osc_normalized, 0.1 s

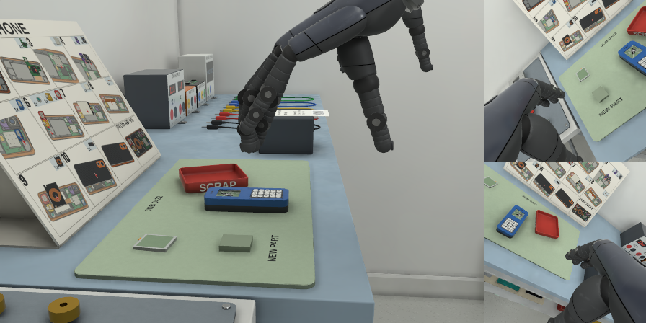R 345 -255 191, 0 0 -100, 100 0 0, 96, tips 15 -12 123, 21 106 124, 4 106 125, -13 107 122, -28 104 102. L 423 74 146, 0 0 -100, -100 0 0, 96, tips 15 12 123, 21 -106 124, 4 -106 125, -13 -107 122, -28 -104 102. Base. Camera 395 512 243, 21 -94 -26, -98 -22 -2

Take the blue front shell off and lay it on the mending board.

[0.000, -0.003, -0.001, 0.003, 0.001, 0.000, -1.00, 0.000, 0.000, 0.000, 0.000, 0.000, 0.000, 0.000, 0.000, 0.000, 0.000, 0.000, 0.000, 0.000, 0.000, 0.000, 0.000, -0.003, 0.000, 0.000, 0.000, 0.000, -1.00, 0.000, 0.000, 0.000, 0.000, 0.000, 0.000, 0.000, 0.000, 0.000, 0.000, 0.000, 0.000, 0.000, 0.000, 0.000, 0.102, -0.111, 0.007]
